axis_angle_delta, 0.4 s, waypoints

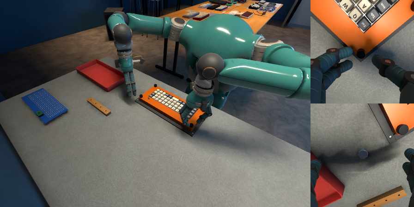R 520 -215 67, 0 -1 -100, 49 87 -1, 126, tips 0 -73 146, 12 71 147, -12 72 147. L 510 139 60, 0 0 -100, -71 71 0, 29, tips 0 23 145, 12 -23 146, -12 -22 147. Base. Camera 887 257 501, -56 -46 -69, -64 76 1

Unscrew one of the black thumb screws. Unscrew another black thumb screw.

right position: 0.0 1.6 -0.1; rotation: 0.02 -0.01 -1.00 27.2; gripper: 9.4; thumb: 0.0 1.6 -0.1; index: 0.0 -1.9 -0.1; middle: 0.0 -2.0 -0.1
left position: 0.0 0.0 0.0; gripper: 2.8; thumb: 0.0 0.0 0.0; index: 0.0 0.0 0.0; middle: 0.0 0.0 0.0
base: 0.0 0.0 0.0
